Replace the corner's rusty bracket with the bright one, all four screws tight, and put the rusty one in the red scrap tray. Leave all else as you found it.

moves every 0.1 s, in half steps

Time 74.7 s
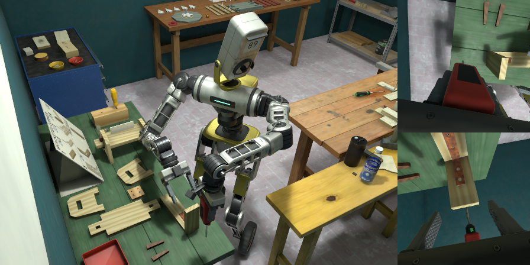C539 R492755464543564437583500556078e446756557 L510738433492600497461500592042e573688478

R521528472e549522483
R521528472501500502500e550520485
R520528474e550518485
R519526476e546516488
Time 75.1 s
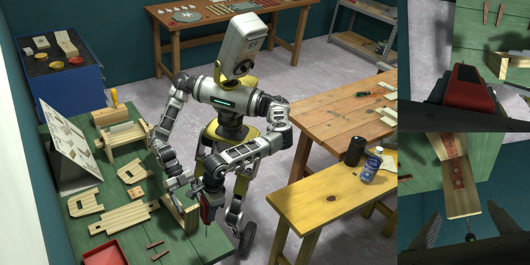C539 R496760458543565437583500556078e456760553 L511738433492600497461500592042e573688478

R510516485e529508492
R505506495
hold
R500500500500500500460
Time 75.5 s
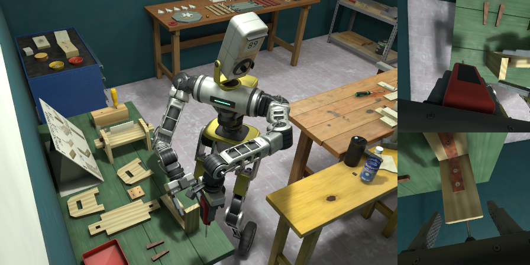C539 R497762456543565437583500556078e460761553 L510738433492600497461500592042e573688478

R500500500500500500460
R500500500500500500460
R500500500500500500490
R500500500500500500490
R500500500500500500490
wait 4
R502480499e510498491
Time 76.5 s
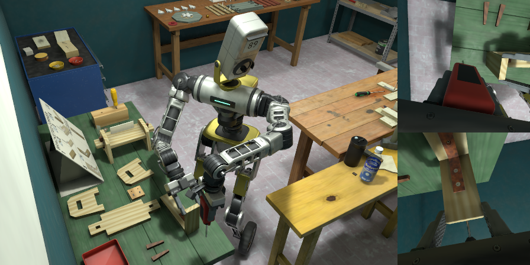C539 R497762456543565437583500556059e460761553 L511738433492600497461500592042e573688478

R502462499498498501500e520494482
R501450502494488508500e507486481
R494456510486476518500
R489474522474454534500
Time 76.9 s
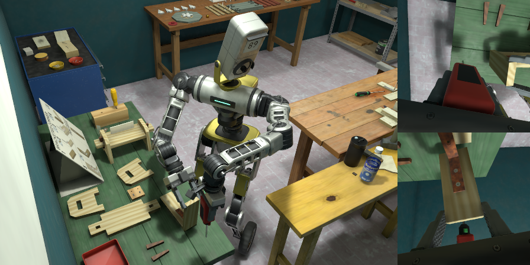C539 R497753457545564438574512566059e461759549 L511738433492600497461500592042e573688478

R483496531463436549500
R480506534459428554500
R482506534460430552500
R489504522476454533500
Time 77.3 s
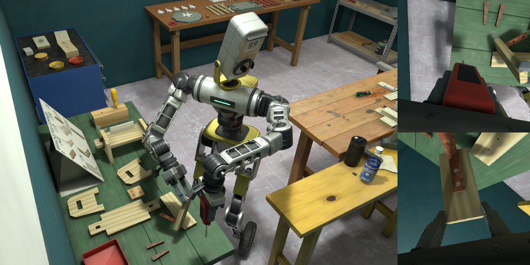C539 R493754464550565443524553581059e450757554 L510738433492600497461500592042e573688478

R496502509491482513500
hold
hold
hold
Re494496500
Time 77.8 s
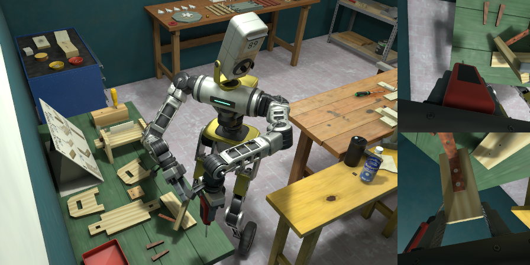C539 R493755464550566444520554581059e449756555 L511738433492600497461500592042e573688478

Re472480503
R500498500e450462507
Re444450507
Re446446506
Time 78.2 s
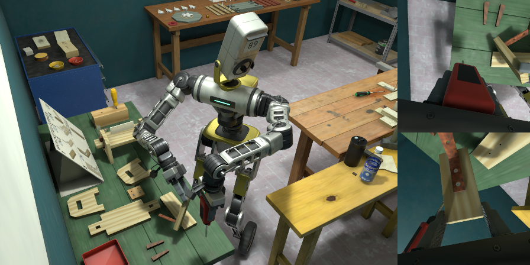C539 R493755464550566444520554581059e440749555 L510738433492600497461500592042e573688478

Re450442505
Re455440504
Re461438502
Re467436500
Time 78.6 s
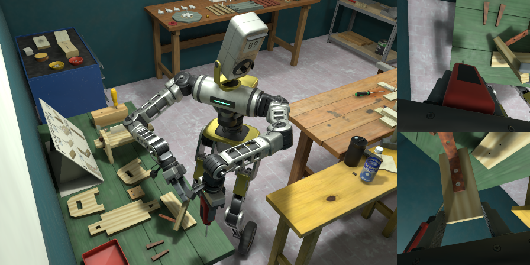C539 R493755464550566444520554581059e431737556 L511738433492600497461500592042e573688478

Re473436499
Re479436497
Re481434499
Re485430498
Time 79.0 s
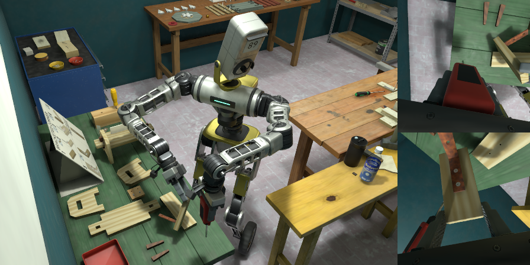C539 R493755464550565444521554581059e426723556 L510738433492600497461500592042e573688478

Re491434496
R498498501e495446497
Re498466499
hold
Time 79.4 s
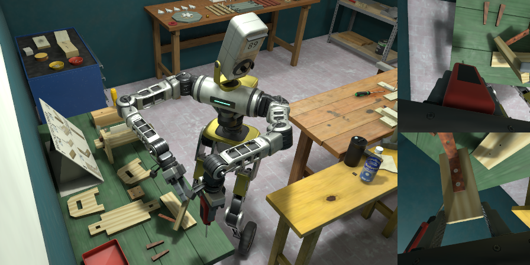C539 R493755464550566444521554581059e425712555 L511738433492600497461500592042e573688478

hold
hold
hold
hold
R483514531480472518500
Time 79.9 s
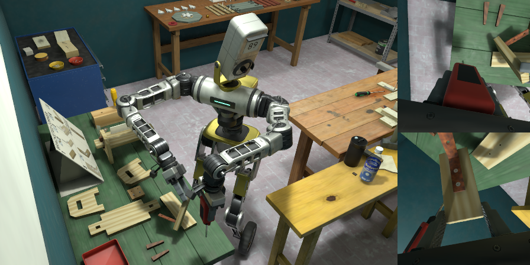C539 R493755464550566444520554582059e425712555 L511738433492600497461500592042e572688478

R466526565462444535500
R456534582453432541500
R459532581454430543500
R461534579454430543500
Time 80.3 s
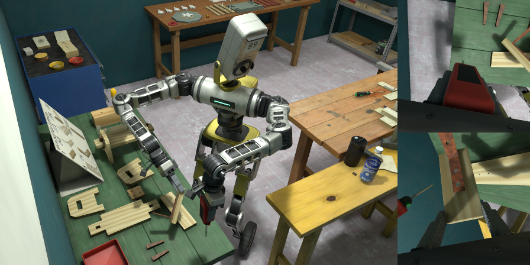C539 R485761479557564448469575558059e417718570 L510738433492600497461500592042e572688478

R459534579454430543500
R458534582454430543500e483514575
R457534580454430543500e486506572
R457534580454430543500e489502569
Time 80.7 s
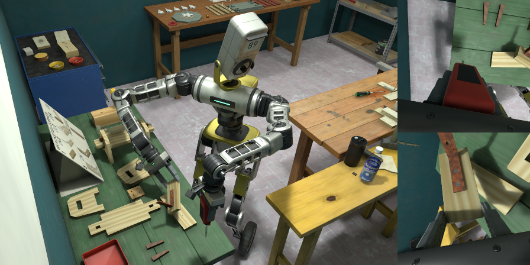C539 R476768496561566456429570506059e413722586 L510738433492600497461500592042e573688478

R457538580454430543500
R457536578452432544500
R457536578452432544500
R455538578454432543500
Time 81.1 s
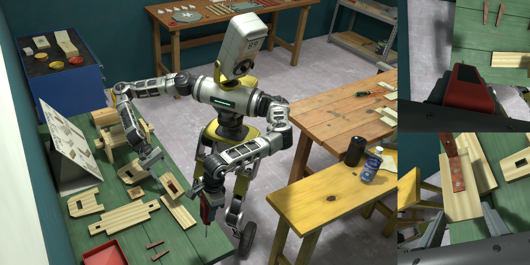C539 R467776513560571463423537448059e412722601 L511738433492600497461499592042e573688478

R456542576456434543500
R466552561464446534500
R476556542475462523500
R487538520487480512500
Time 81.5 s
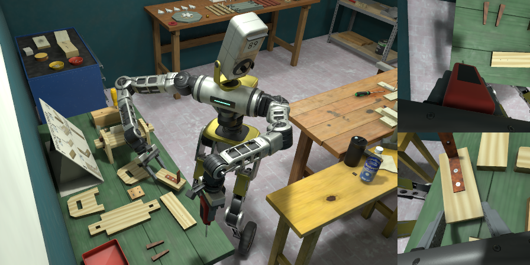C539 R460785525556576466444505418059e413721611 L511738433492600497461500592042e573688478

R495514505
R500502500
hold
hold
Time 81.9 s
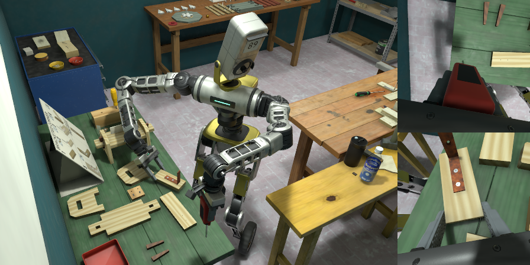C539 R459789527554577466448499415059e413721611 L511738433492600497461500592042e573688478

R501506502501500498500
R499514502501500496500
R499514502
R500510500500500500521
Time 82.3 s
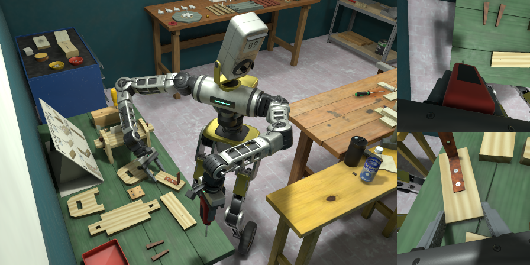C539 R459791527556576467448501415064e413722611 L510738433492600497461500592042e573688478

hold
hold
hold
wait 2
R495480503 L488468526500496500500
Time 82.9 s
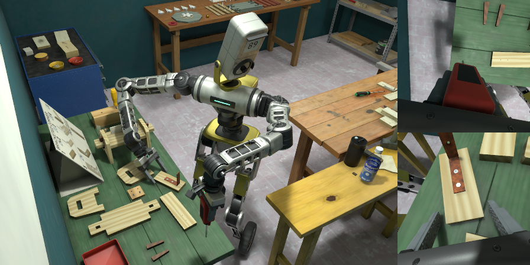C539 R459791527556576467448501414080e413722610 L510738433492600497460500592042e573688478

R487460507500500500460 L477442554500490500500
R484448508500500500460 L466446582498488501500
R481452505503500503460 L461476593500486500500e505468511
R474464495510500514480 L458494598502484499500e497472511
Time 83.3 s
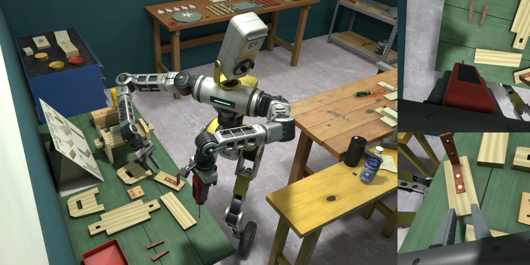C539 R455781528554578468448501415020e413718614 L503729451492600495452500588042e574681480

R463476485514500523500 L458496600502482499500e489476511
R458482482516500529500 L456498601500482500500e481478513
R458482482516500531500e493492458 L456498601500484500500e475478515
R458480482516500529500 L456498601502484499500e467480517
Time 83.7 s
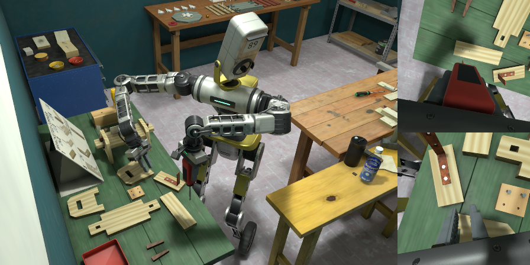C539 R446777524536591478448500415020e412717608 L494729472493600494441501581042e570676483

R460480482515500527500 L458496600502484499500e462478520
R474488488511500518500 L458498600500484500500e459478525
R491496496 L456498601500484500500e454478529
L456498601501482502500e451480532
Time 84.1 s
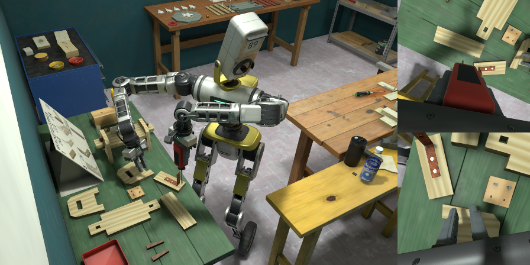C539 R442775522527595484448500415020e411716601 L485729493494600494432501573042e561672488

L456500599501482502500e448482537
L460510598502484499500e446488537
L462524591502486499500e445496535
L470546568500490500500e455508524
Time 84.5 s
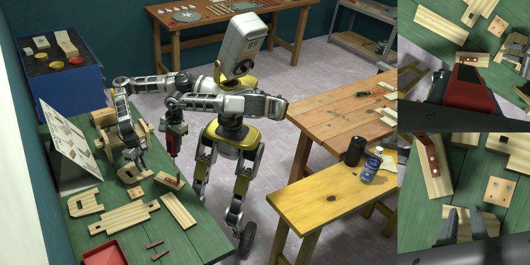C539 R442775523527595484448500415020e411716601 L476733513495600494424500565042e549669496

L482568542500492500500e466520511
L493582519e475530498
L499582504e483532492
L502552501
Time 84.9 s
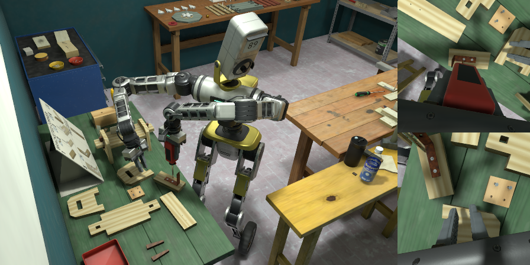C539 R442775523527595484448500415020e411716601 L475750517495600494422500563042e543675497

hold
hold
hold
L496506499
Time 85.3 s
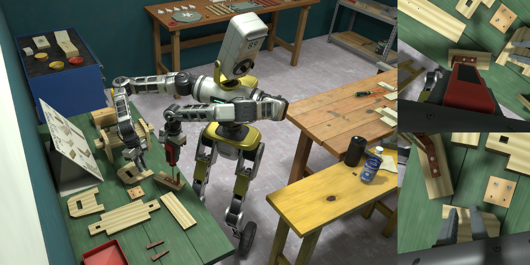C539 R442775523527595484448500415020e411716602 L475751517495600494422500563042e543676496

L494516502
L496518501
L498514501499500502500
L500510500
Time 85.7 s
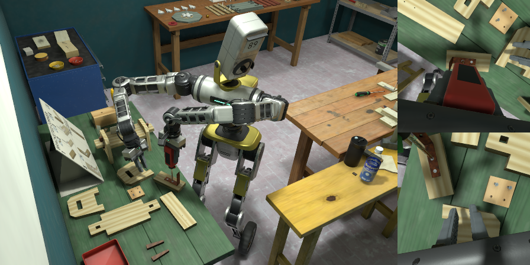C539 R442775523527595484448500415020e411716602 L474754517494600493422500563042e542678496

L502508499500500500500
hold
L499510498
L500526500
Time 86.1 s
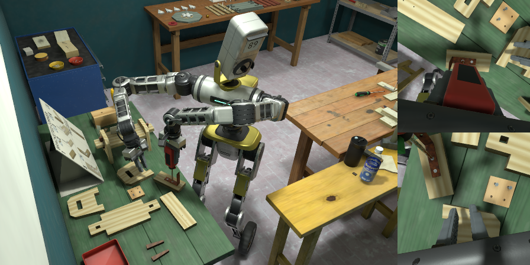C539 R442775523527595484448500415020e411716602 L474755517494600494422500563042e541678496

L500540500
L502544499
hold
hold
